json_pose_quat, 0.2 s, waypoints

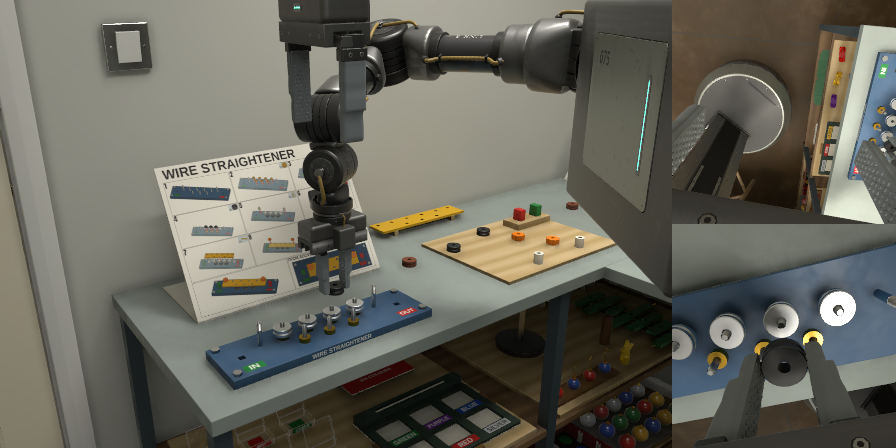R 484 -252 95, 0 0 -100, -78 -62 1, 31. L 457 107 443, 0 0 -100, 50 -87 0, 110. Base. Camera 396 734 554, 8 -94 -33, -100 -7 -3
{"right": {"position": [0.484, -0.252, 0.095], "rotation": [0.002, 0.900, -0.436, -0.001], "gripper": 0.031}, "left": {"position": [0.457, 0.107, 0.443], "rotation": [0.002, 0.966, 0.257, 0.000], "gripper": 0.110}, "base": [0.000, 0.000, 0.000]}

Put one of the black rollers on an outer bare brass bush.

{"right": {"position": [0.513, -0.214, 0.092], "rotation": [0.001, 0.900, -0.436, 0.001], "gripper": 0.021}}
